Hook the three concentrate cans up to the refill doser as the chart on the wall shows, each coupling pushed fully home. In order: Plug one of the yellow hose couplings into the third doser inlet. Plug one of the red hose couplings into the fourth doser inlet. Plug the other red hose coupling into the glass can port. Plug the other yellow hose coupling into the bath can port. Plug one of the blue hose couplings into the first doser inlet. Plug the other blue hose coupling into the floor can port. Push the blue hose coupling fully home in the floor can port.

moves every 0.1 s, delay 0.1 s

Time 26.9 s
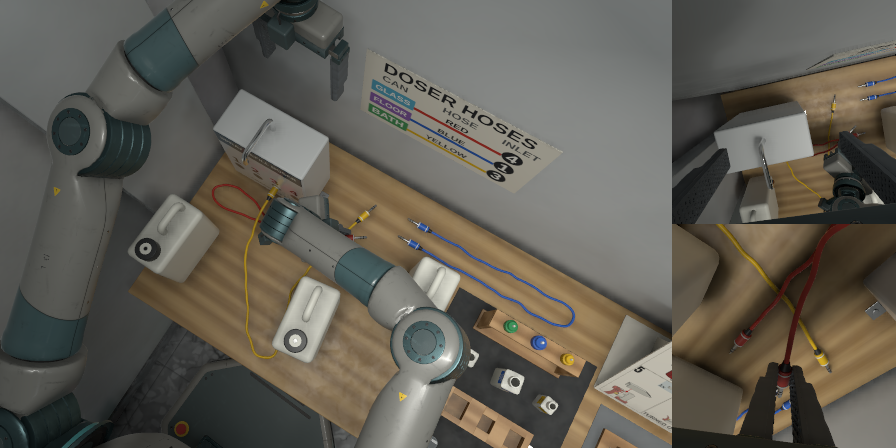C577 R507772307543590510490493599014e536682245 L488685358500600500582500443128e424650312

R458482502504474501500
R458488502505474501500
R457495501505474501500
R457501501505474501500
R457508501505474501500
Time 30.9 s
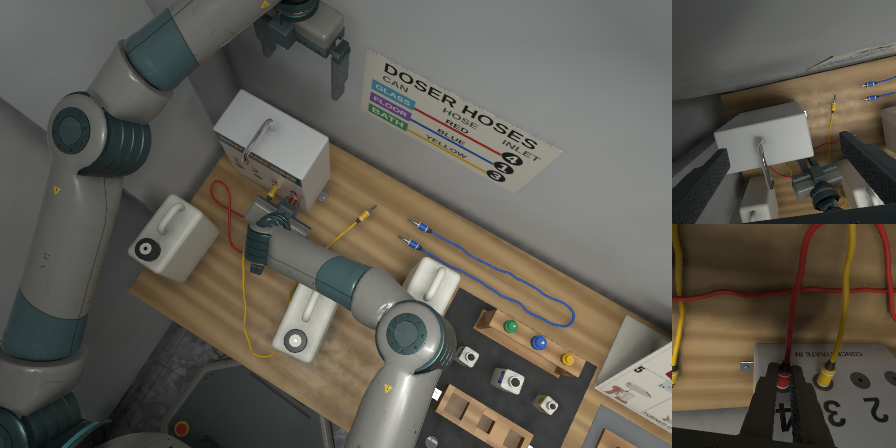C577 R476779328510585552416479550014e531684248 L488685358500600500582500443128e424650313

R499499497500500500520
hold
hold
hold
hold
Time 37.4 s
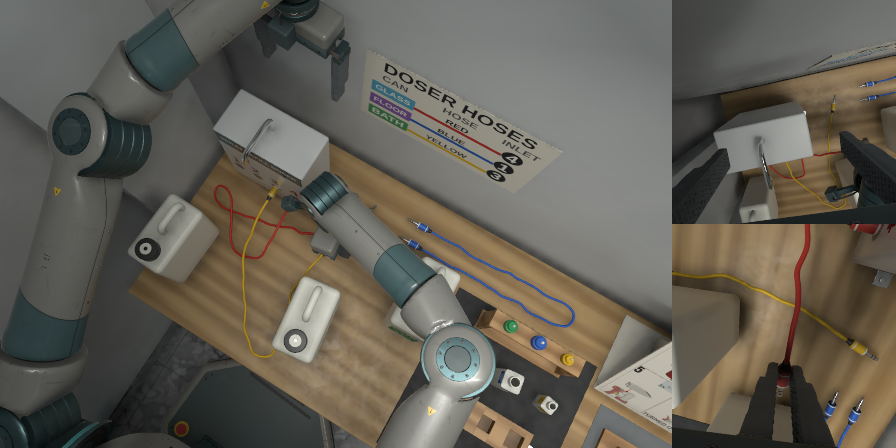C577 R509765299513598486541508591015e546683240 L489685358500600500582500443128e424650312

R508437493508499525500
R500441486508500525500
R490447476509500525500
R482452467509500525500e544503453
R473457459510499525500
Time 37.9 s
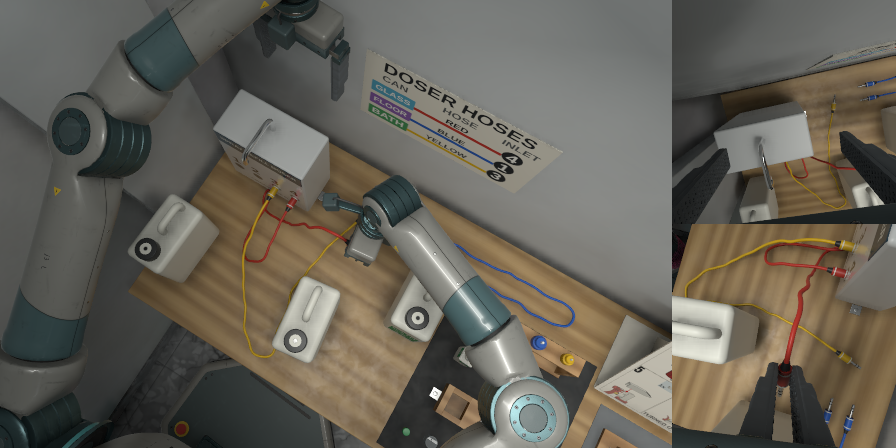C577 R510741295478598497537511592015e565678224 L488685358500600500582500443128e424650312

R466461452510499525500
R463467447510499525500
R462472444510499525500
R463477442510499525500
R465481441510498526500e530537441
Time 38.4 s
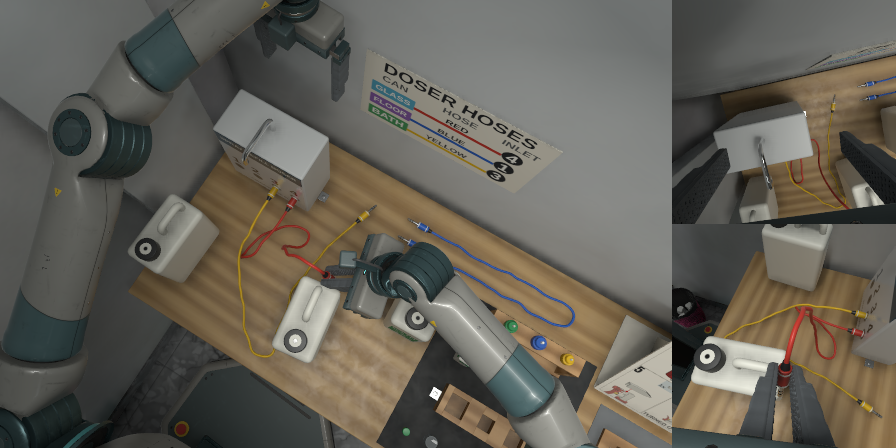C577 R497727276448585511533508594015e582683204 L489685358500600500582500443128e424650312

R466486439510498526500
R468490440510498525500
R471500447511501523500
R476511457511504520500
R484518472509506514500
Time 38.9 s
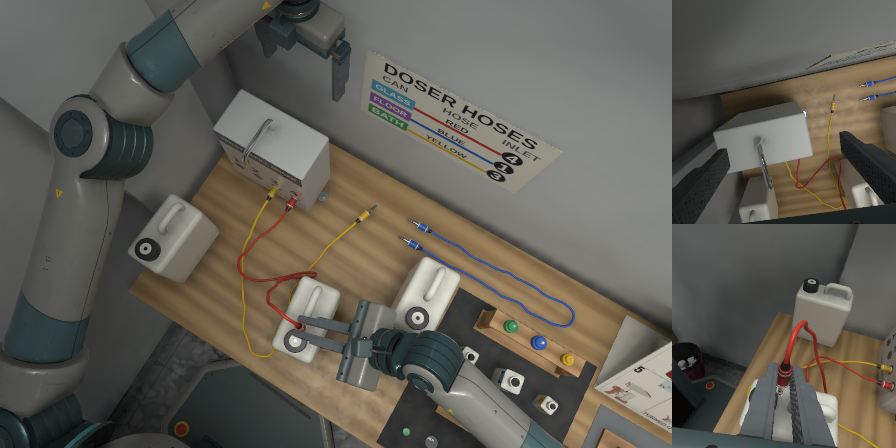C577 R485723254424561522530504595015e592697180 L489685357500600500582500443128e424650312

R491520486507506509500
R495515495
hold
R498503499
hold
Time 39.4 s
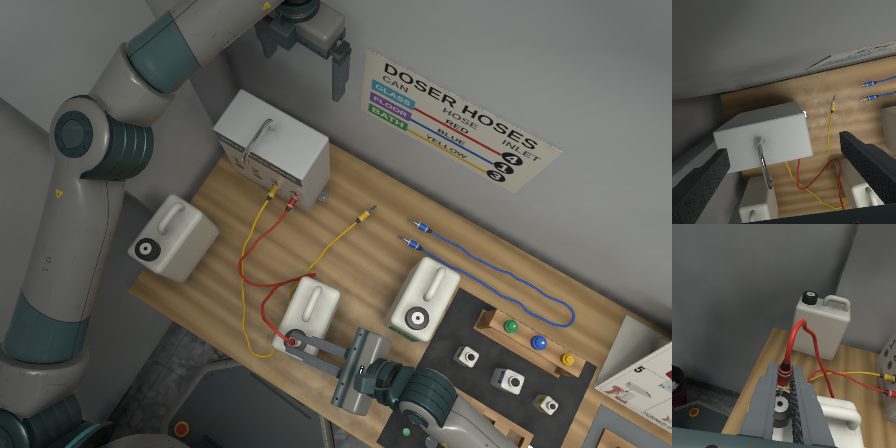C577 R482730249420551531536500593015e593709167 L489685358500600500582500443128e424650312

hold
hold
hold
R498500500
hold
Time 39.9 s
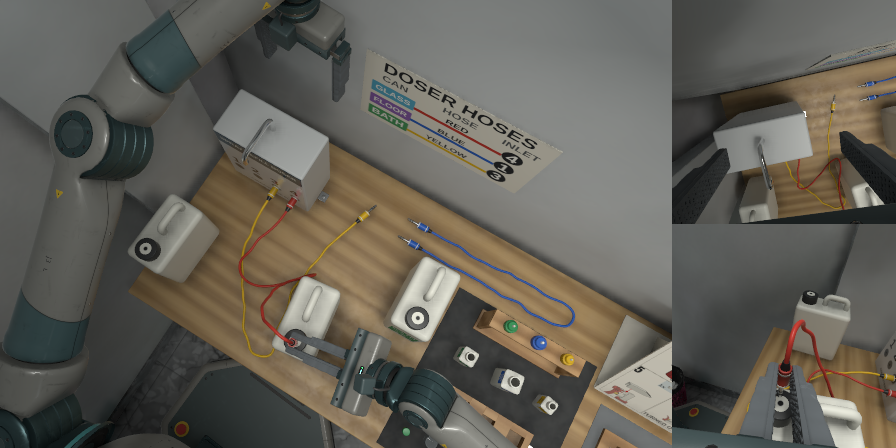C577 R482730249420551531536500593015e593709167 L489685357500600500582500443128e424650312

hold
hold
hold
R498505501501500500500
R498510501
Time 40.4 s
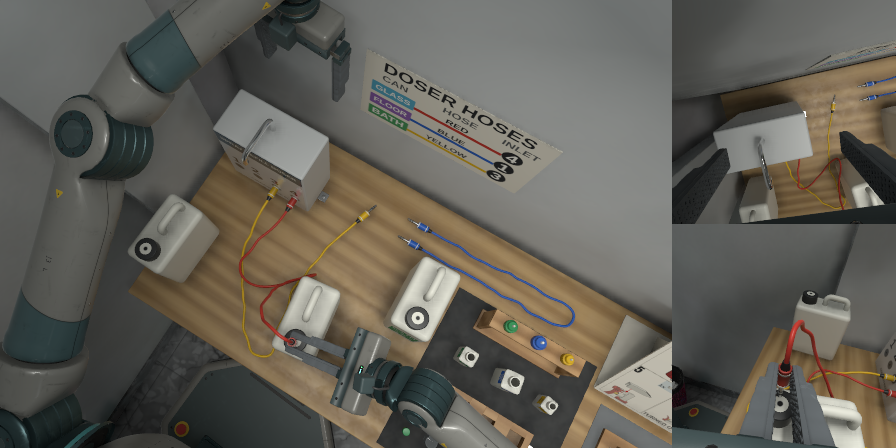C577 R482730249420551531536500593015e593709167 L489685358500600500582500443128e424650312

R498515502501500501500
R499517501
R499518500
R499517500
R499517500e498507498
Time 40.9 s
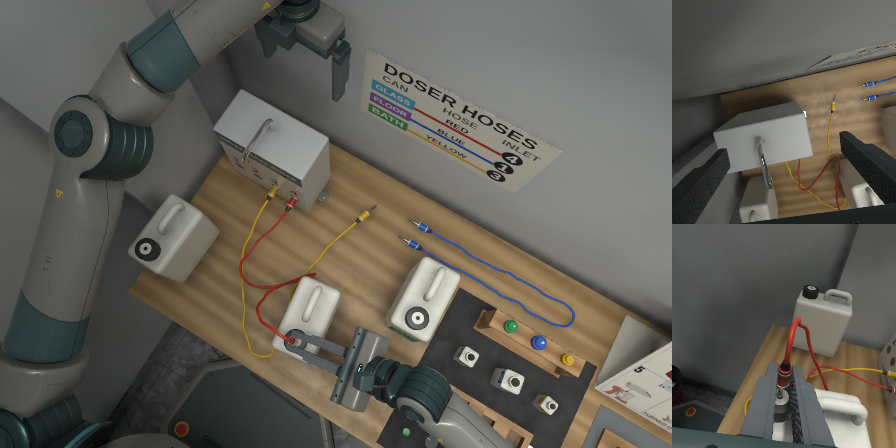C577 R482736250419550531536500593015e593713166 L489685358500600500582500443128e424650312

R498517499
R498519499
R498520499
R499521499
R498521500499500498500
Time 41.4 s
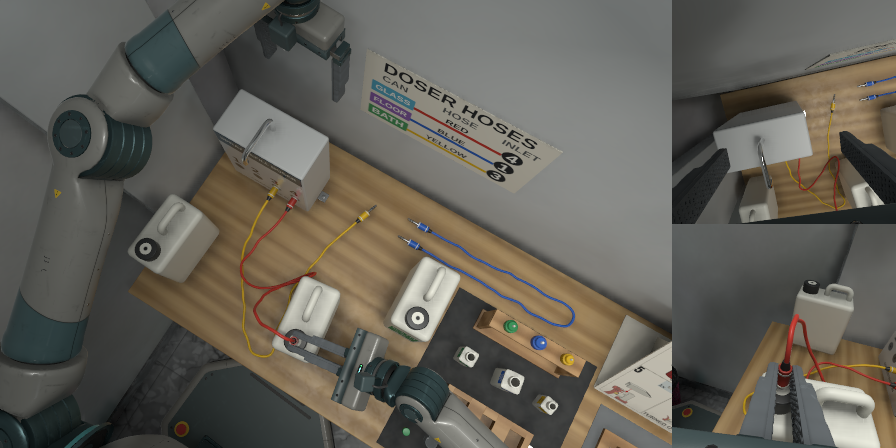C577 R482742250419549532536499593015e592716164 L489685357500600500582500443128e424650312

R498516499
R498513499
R498506499
R498499499
R498497499
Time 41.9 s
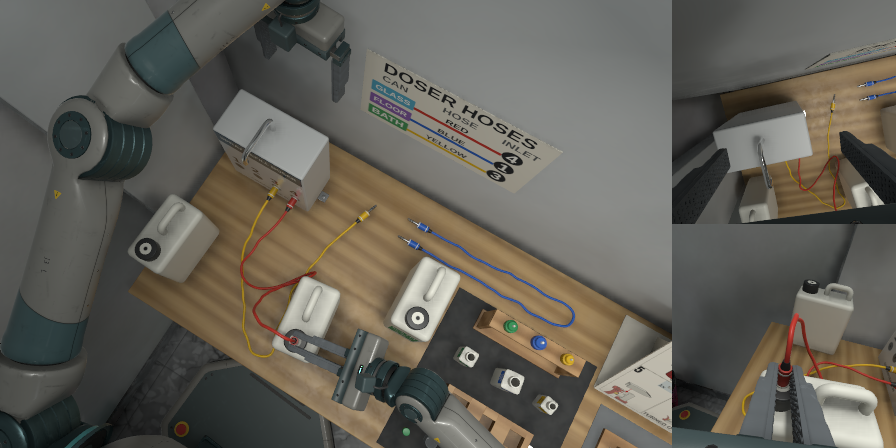C577 R482743250418548533537499593015e592718163 L489685357500600500582500443128e424650312

hold
hold
R499497499
hold
hold
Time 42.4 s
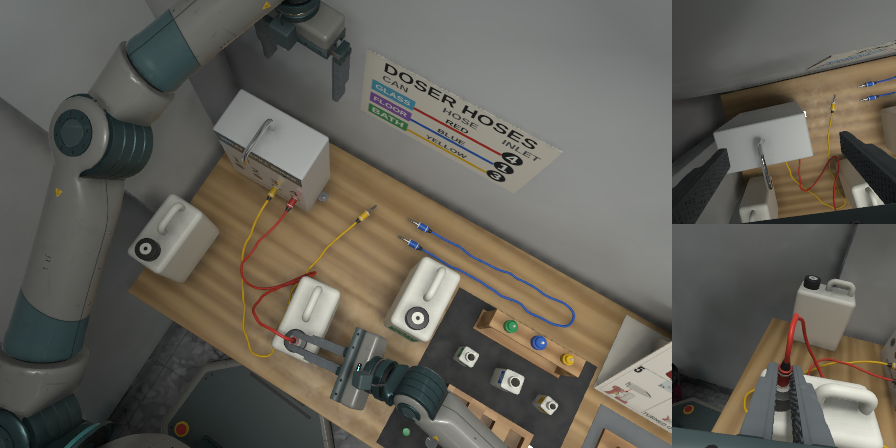C577 R482743250420550532536499593015e592716165 L489685358500600500582500443128e424650312

R499497499500500500519
hold
hold
hold
hold
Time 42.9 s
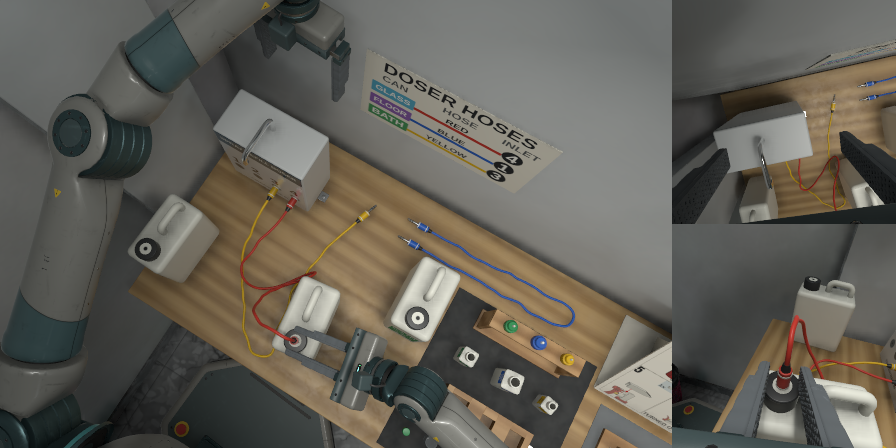C577 R482742250419550532536499593034e592716165 L489685357500600500582500443128e424650312

hold
hold
hold
R504496497501499499500
R512491494501499498500
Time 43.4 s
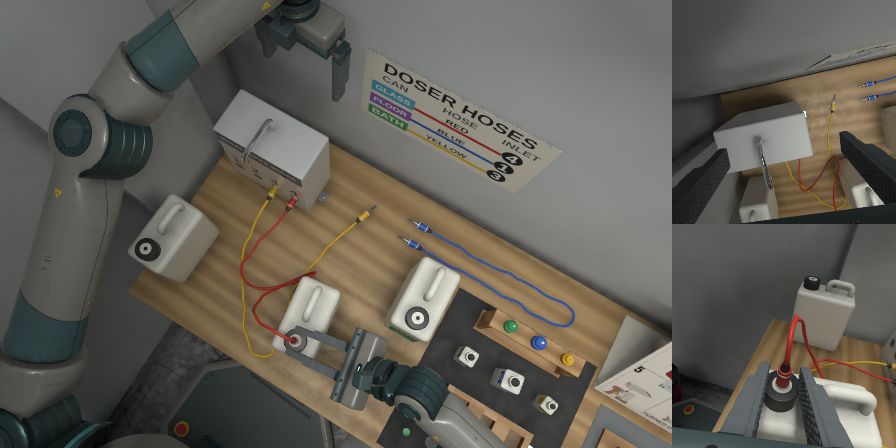C577 R482742250419550532536500593034e592716165 L489685357500600500582500443128e424650312

R527483491501498495500
R538477489501496492500
R542476495501493487500
R540480505502490483500
R535484514502488480500
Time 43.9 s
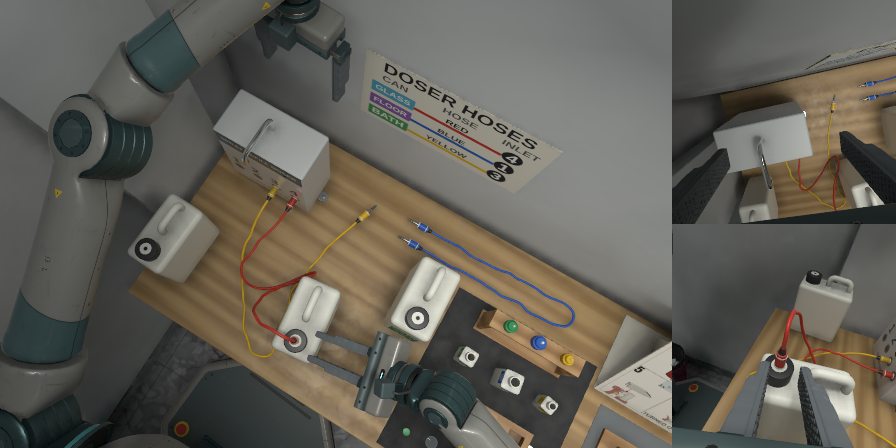C577 R494736247423558529531494595034e594709159 L489685357500600500582500443128e424650312

R531487520503487479500e499469536
R529488522503487478500
R528488523503488478500
R528489524503488477500
R527491525503488477500
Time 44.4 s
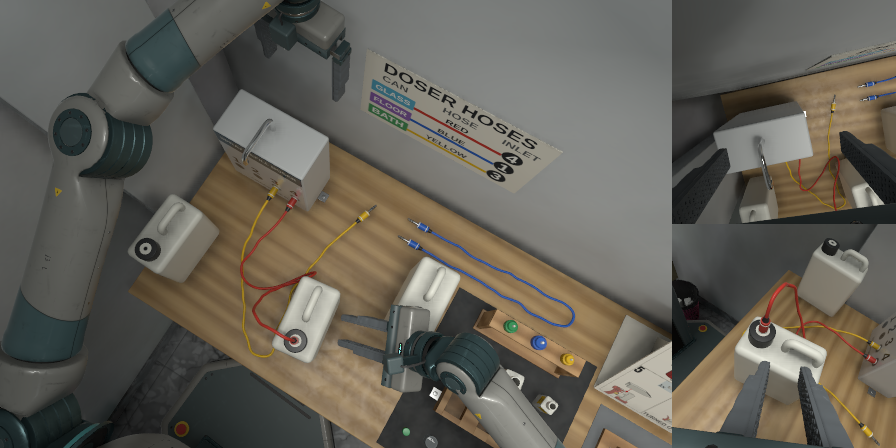C577 R507731255439577519511484598034e594697171 L489685358500600500582500443128e424650312

R524495527503488477500
R521500528503488477500
R518505530503488477500
R516509533503488478500
R512514535503488478500e480483544
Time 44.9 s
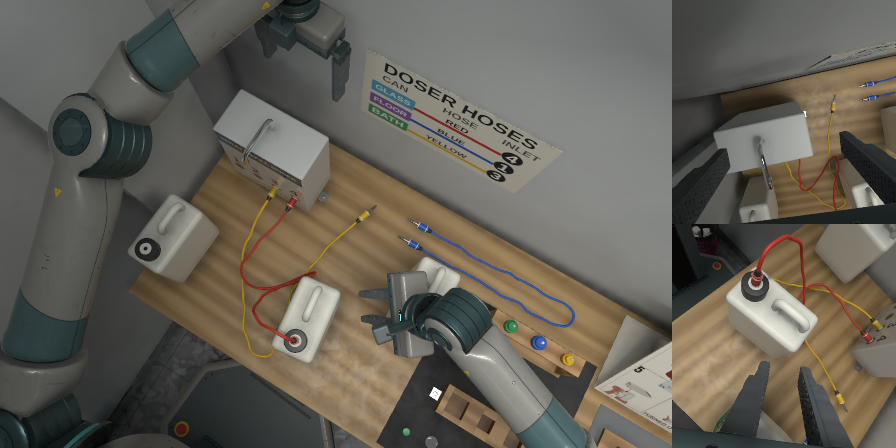C577 R517730267462591514489480597034e590687187 L489685358500600500582500443128e424650312

R509519538503488478500
R505524540503488477500
R502529542504488477500
R499534544504488477500
R496538546504488478500
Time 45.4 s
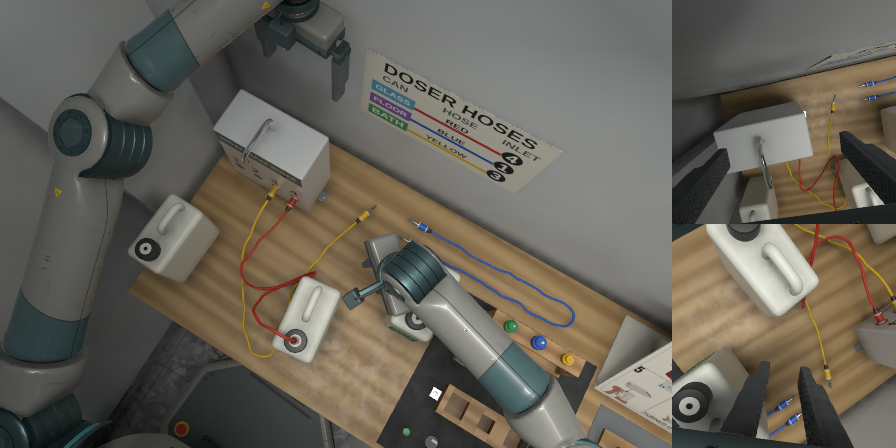C577 R520740283488598513466484593034e581682205 L489685358500600500582500443128e424650312

R493542548504488478500
R490545550504488478500
R488547551504488478500
R487548551504488478500
R487548551504488478500
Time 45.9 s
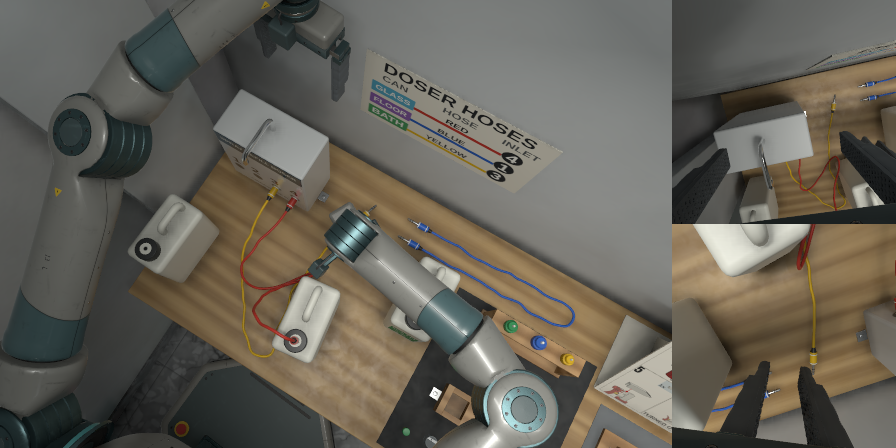C577 R517757302516597517448493585034e565685225 L489685358500600500582500443128e424650312

R488548549504488478500
R490550541504489480500
R493551530504490483500
R496544517504492488500
R499533508503494492500
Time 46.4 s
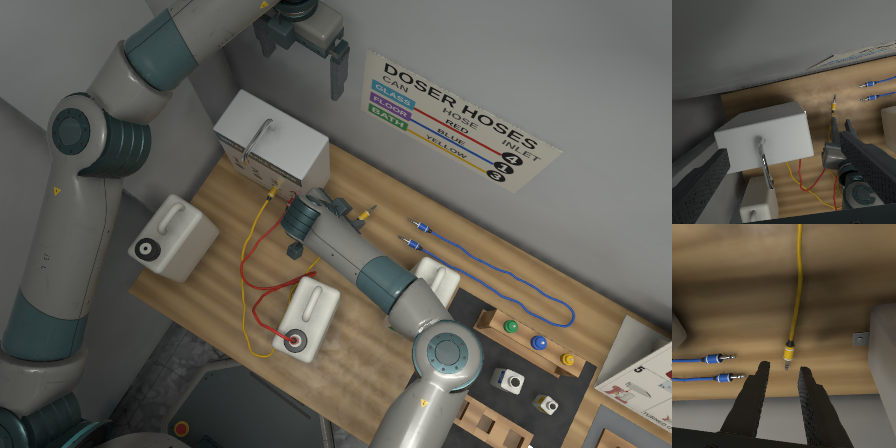C577 R513777320538589525436507576034e544693241 L488685358500600500582500443128e424650312

R500520502
hold
hold
hold
R500500498500500500500
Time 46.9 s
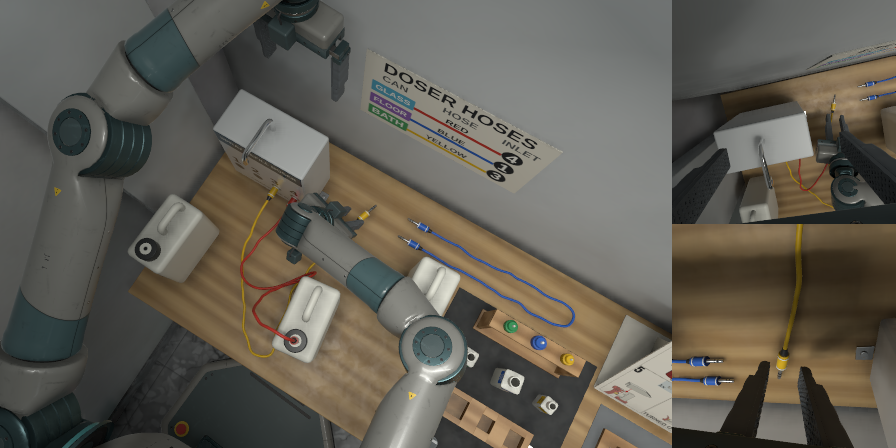C577 R513784321542586528433508574034e540698243 L488685358500600500582500443128e424650312

hold
hold
hold
hold
R501498498
